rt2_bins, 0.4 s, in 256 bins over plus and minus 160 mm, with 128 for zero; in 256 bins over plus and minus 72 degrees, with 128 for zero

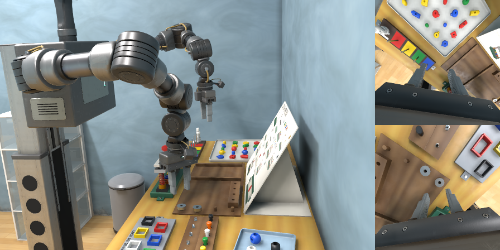R 464 -198 66, -1 1 -100, -69 -72 0, 40. L 493 278 182, 0 0 -100, 49 -87 0, 54. Base. Camera 687 -1191 502, -18 96 -23, 98 17 -6

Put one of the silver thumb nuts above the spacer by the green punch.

0 129 118 112 127 128 133 161 128 128 128 128 128 128 130 128 128 128
